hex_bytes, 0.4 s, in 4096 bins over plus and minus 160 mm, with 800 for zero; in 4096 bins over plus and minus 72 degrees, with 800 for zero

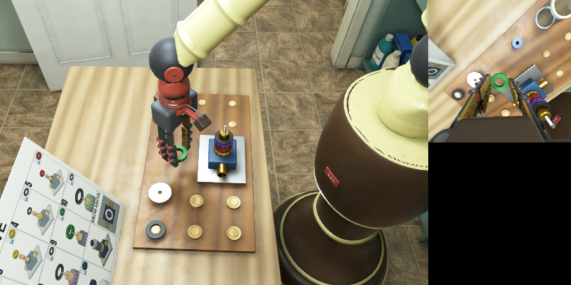R -60 758 545, 0 100 0, 64 0 77, 43. Camera 864, 3 80 60, 100 -4 0

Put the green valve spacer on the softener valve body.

6DF976485800800800BE0
